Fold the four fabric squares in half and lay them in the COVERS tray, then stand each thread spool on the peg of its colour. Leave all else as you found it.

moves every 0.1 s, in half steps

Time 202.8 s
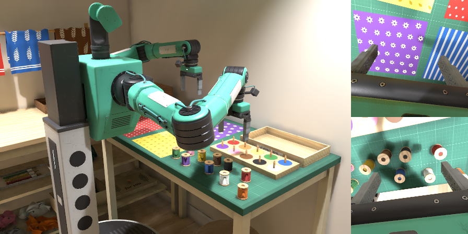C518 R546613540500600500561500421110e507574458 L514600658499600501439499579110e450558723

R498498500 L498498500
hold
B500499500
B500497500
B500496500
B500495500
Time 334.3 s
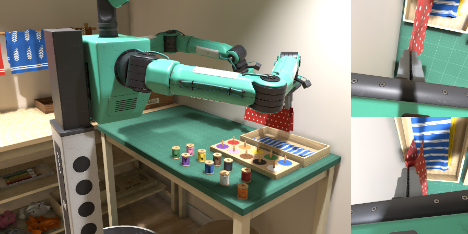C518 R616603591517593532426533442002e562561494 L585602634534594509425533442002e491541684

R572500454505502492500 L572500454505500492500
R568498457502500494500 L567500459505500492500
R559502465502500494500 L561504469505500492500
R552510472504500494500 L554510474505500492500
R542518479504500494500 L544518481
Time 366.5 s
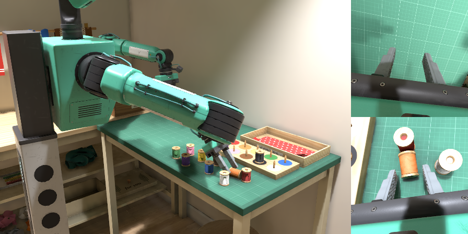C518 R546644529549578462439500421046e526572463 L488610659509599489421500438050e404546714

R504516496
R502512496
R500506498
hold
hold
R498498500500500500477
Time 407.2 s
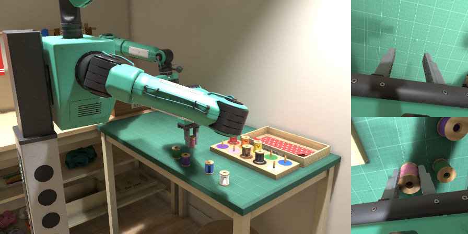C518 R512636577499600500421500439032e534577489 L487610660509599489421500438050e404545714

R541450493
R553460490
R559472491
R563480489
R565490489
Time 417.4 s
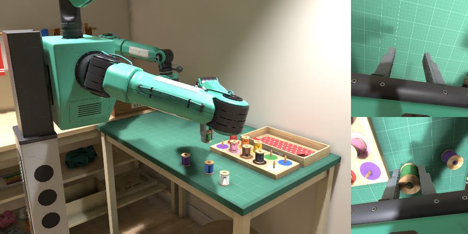C518 R528627566499600500421500438031e531570474 L488610659509599489421500438050e404545714

R565498489e500488494
R565498489500500500500
R565498489
R563496489
R563496487
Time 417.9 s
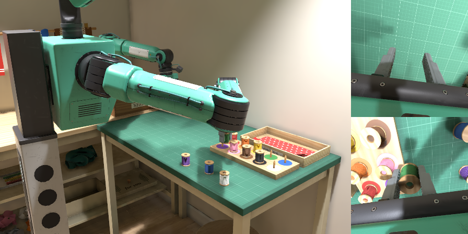C518 R546627563499600501421500438031e531567472 L488610659509599489421500438050e404545714

R563498487
R565498489
R563498489
R563498489
R563498489
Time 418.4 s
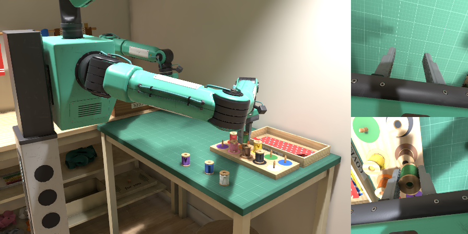C518 R564627560499600501421500438031e532567473 L488610659509599490421500438050e404545714

R565496489
R565496489
R563498489
R561500491
R551510492500500500500
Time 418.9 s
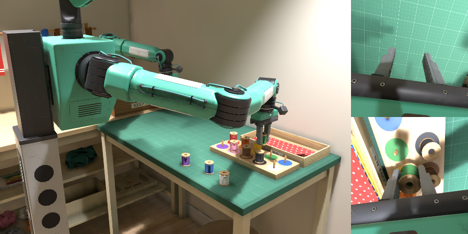C518 R581627557499600501421500438031e534567478 L488610659509599490421500438050e404545714

R537518493
R524520496
R516514495
R508506497
hold
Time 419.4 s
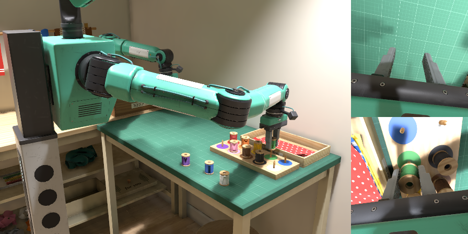C518 R588632556499600501421500438031e534568481 L488610659509599490421500438050e404545714

hold
hold
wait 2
R496500502
R496504502
R496508502
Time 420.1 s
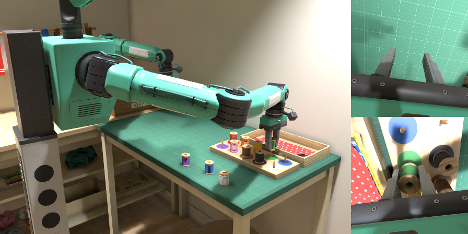C518 R588633556499600500421500438031e534568482 L488610659509599489421500438050e404545714

R498508500
R498508500
R498508500
R496508500
R496508500
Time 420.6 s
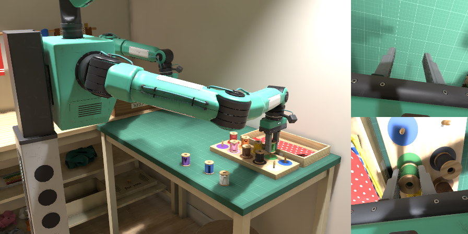C518 R588635556500600500421500438031e534569482 L488610659509599490421500438050e404545714

R498496500
hold
hold
R496498500
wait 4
R498498498
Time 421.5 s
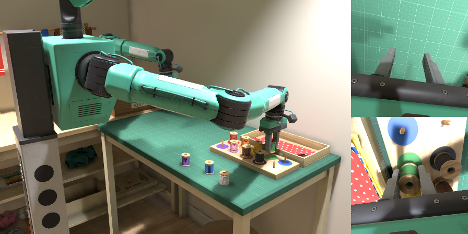C518 R588635556499600500421500438031e534569482 L488610659509599489421500438050e404545714

R498502498
R498506500
R498508500
R498508500
R498508500
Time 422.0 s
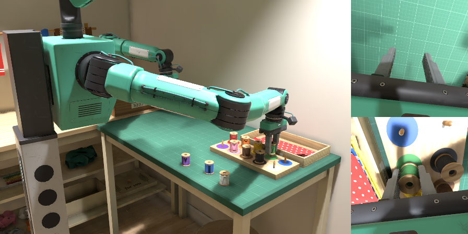C518 R588637556499600500421500438031e534570482 L488610659509599489421500438050e404545714

R498508500
R498508500
R498508500
R498508500
R498508500
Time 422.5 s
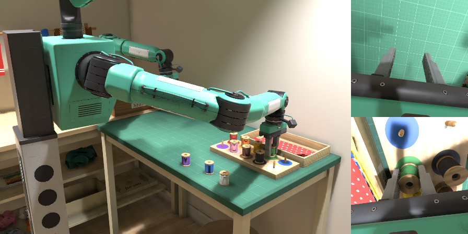C518 R588640556499600500421500438031e534571482 L488610659509599489421500438050e404545714

R498508500
R498508500
hold
R498498500
hold
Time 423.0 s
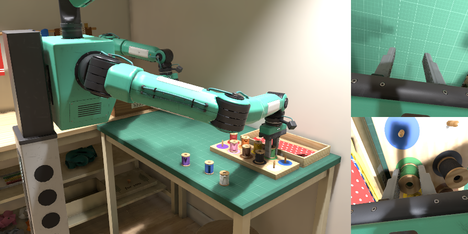C518 R588641556500600500421500438031e534572483 L487610659509599489421500438050e404545714

hold
hold
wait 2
R496498498500500500516
hold
hold
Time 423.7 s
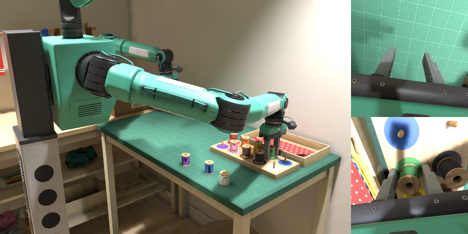C518 R588641555499600500421500438047e534572482 L488610659509599489421500438050e404545714

hold
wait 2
R498488500
R498480500
R498470500
R498462500
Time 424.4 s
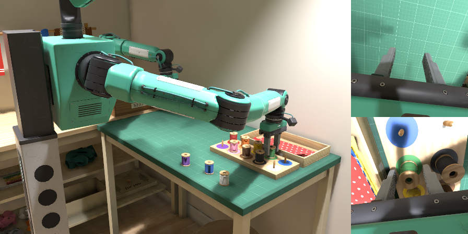C518 R588637555499600501421500438047e534570482 L488610659509599489421500438050e404545714

R494452500
R484448497
R463458489
R441472479
R428486476
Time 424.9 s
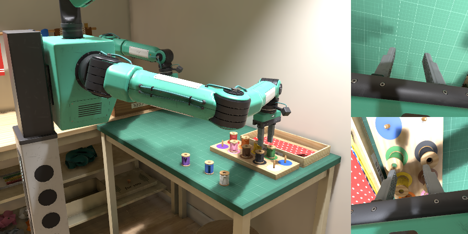C518 R579627553500600501421500438047e533566475 L488610659509599489421500438050e404545714

R424494476
R426500478
R426502478
R424502478
R424502476
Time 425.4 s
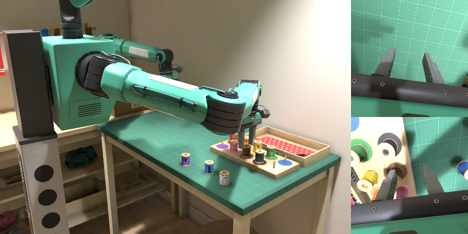C518 R559627547500600500421500438047e527565462 L488610659509599489421500438050e404546714

R426504476
R426504478
R424504478
R426504476
R426506476
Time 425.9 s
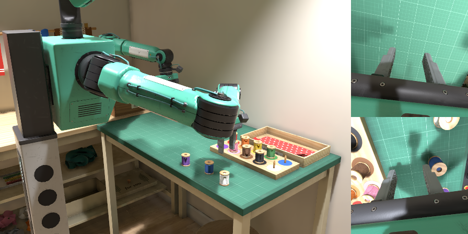C518 R540628540500600500421500438047e520564452 L488610659509599489421500438050e404546714

R428512478
R431524480e485494483
R439536481
R461546489
R480552494
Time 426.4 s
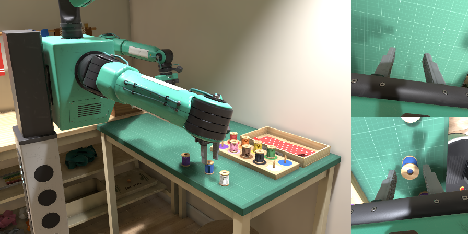C518 R525637536499600500421499438047e516564446 L487610659509599489421500438050e404545714

R494548500
R498540500
R498530500
R498520500
hold
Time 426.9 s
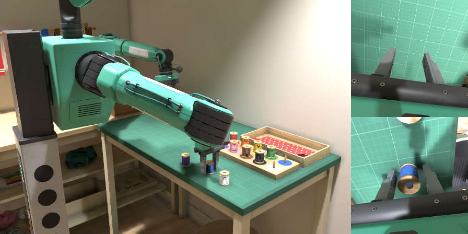C518 R525646536499600500421499438047e516567448 L488610659509599489421500438050e404545714

hold
hold
R498498500500500498477
hold
hold
hold
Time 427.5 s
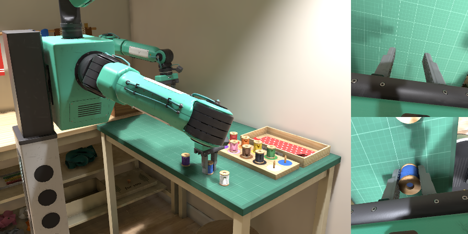C518 R525646536499600500421500438031e516567448 L488610659509599489421500438050e404545714

hold
hold
R498498500500500500490
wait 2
R498488500
R498478500
R498466500
R500456500
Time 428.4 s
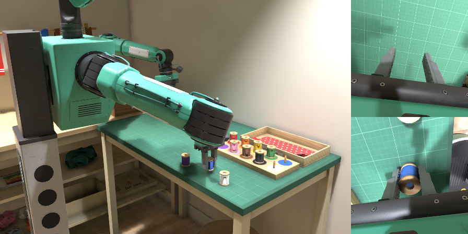C518 R525641536500600500421500438031e516566447 L488610659509599489421500438050e404545714

R512446503498502500500
R526444506
R540450507
R550458506
R558468505
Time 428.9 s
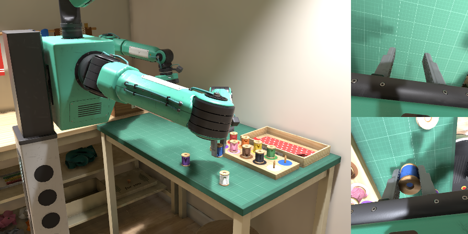C518 R535629537499600500421499439031e517563448 L488610659509599489421500438050e404545714

R562476505500500500500
R564486505
R566492505
R564496505e520500528
R564498507
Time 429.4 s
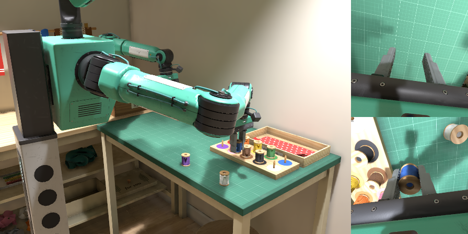C518 R553627539499600500421499439031e521563453 L488610659509599490421500438050e404545714

R566498507
R566498507
R566496505
R564496505
R564496505
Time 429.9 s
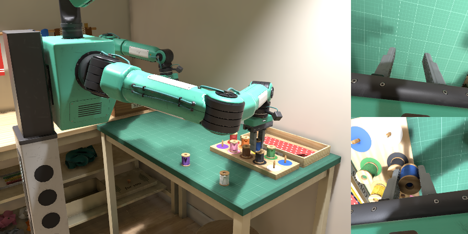C518 R571627540499600500421499439031e526564460 L488610659509599490421500438050e404545714

R564498507
R564498507
R566496505
R566496505500500500500
R562500507
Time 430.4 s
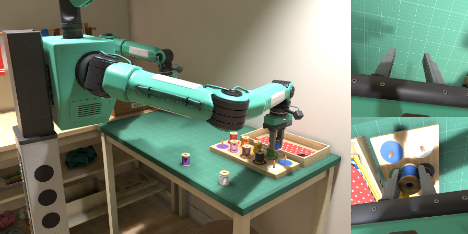C518 R590627542498600500421499439031e531566471 L488610659509599490421500438050e404545714

R550510506
R538518503
R526520502
R516514501
R506506500
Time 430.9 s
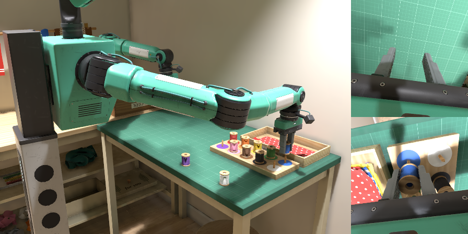C518 R598632543499600500421499439031e533568478 L488610659509599490421500438050e404545714

R500500500
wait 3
R498498500
R498502498
R498504498
R498506498
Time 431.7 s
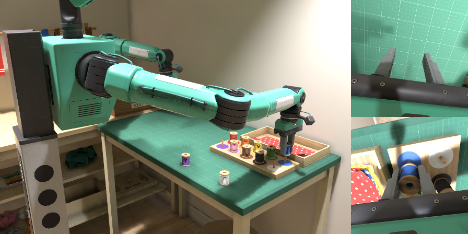C518 R599633543499600500421499439031e533568478 L488610659509599490421500438050e404545714

R498508498
R498508500
R498508500
R498506500
R498508500
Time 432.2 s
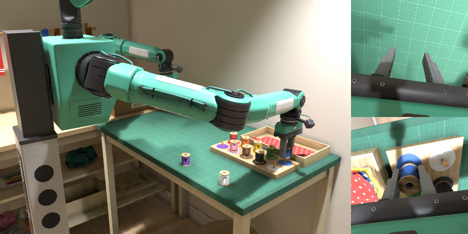C518 R599636542499600500421499439031e533569479 L488610659509599490421500438050e404545714

R498508502
R498508500
R498506500
R498506500
R498508500
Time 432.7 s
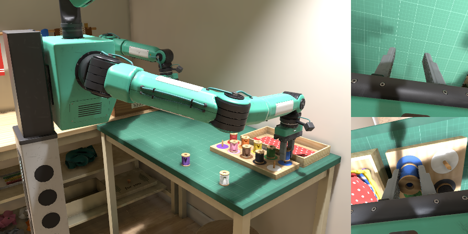C518 R599638542499600500421499439031e533570479 L488610659509599490421500438050e404545714

R496508500
R496508500
R498508500
R498508500
R498506500
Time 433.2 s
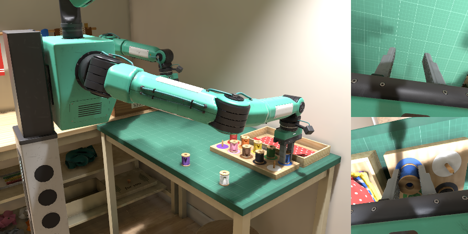C518 R599641542499600500421499439031e533571480 L488610659509599490421500438050e404545714

R498502500
R498498500
hold
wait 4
R498498500500500500516
hold
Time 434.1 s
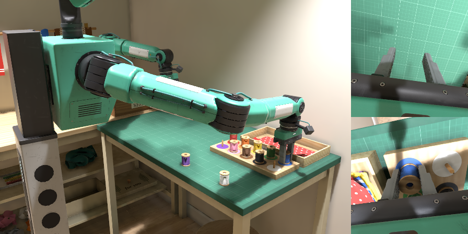C518 R599641542499600500421499439044e533571480 L488610659509599489421500438050e404545714

hold
hold
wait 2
R498488500
R498478500
R498468500
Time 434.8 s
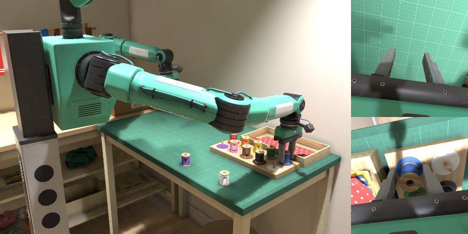C518 R599639542499600500421499439047e533571479 L488610659509599490421500438050e404545714

R496462500
R492452499
R484446497
R463456485500498498500
R442474473
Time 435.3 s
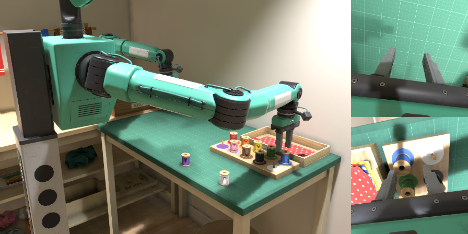C518 R593628540500600500421500438047e532566474 L488610659509599489421500438050e404545714

R428488466
R427496466
R426502468
R426502470
R426502468
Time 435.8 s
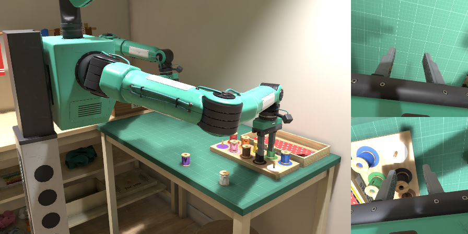C518 R574627532500600500421500438047e524564457 L488610659509599489421500438050e404545714

R426500468
R424502468
R426502468
R426504468
R426504468
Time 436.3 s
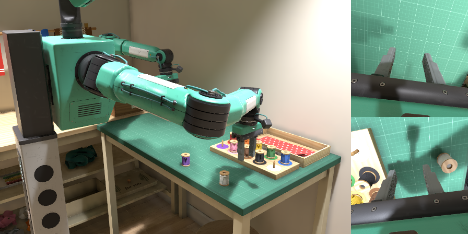C518 R555628523500600500421500438047e514561444 L488610659509599489421500438050e404545714

R428506468
R428510468
R432522470
R440536473
R461548483
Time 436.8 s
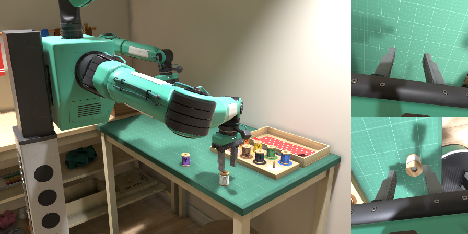C518 R538634515500600500421500438047e504556434 L487610659509599489421500438050e404545714

R483552493
R494548500
R496540500
R498530500
R496520500
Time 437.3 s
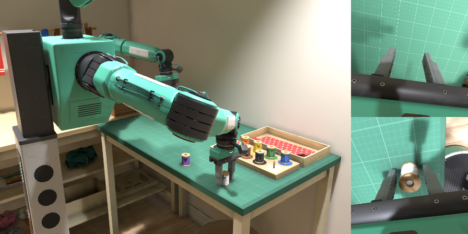C518 R537646515499600500421499438047e505559435 L488610659509599490421500438050e404546714

R498510500
hold
hold
R498496500502500500477
hold
